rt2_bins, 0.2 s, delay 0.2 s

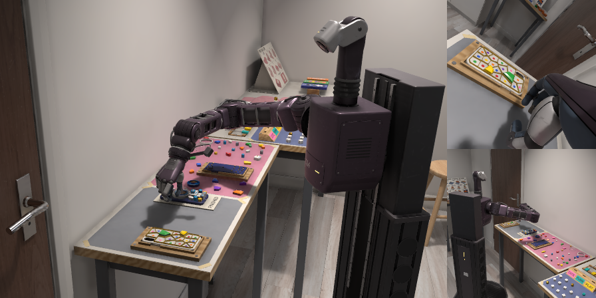R 477 -146 897, 0 0 -100, 66 75 0, 15, tips 14 20 91, 14 59 92, 6 37 62, -8 34 55, -18 33 50. Base. Camera 642 1076 1500, -23 -91 -34, -97 24 3

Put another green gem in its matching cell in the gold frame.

0 111 86 134 128 128 128 207 128 128 128 128 128 128 128 128 128 128 128 128 128 128 128 128 128 128
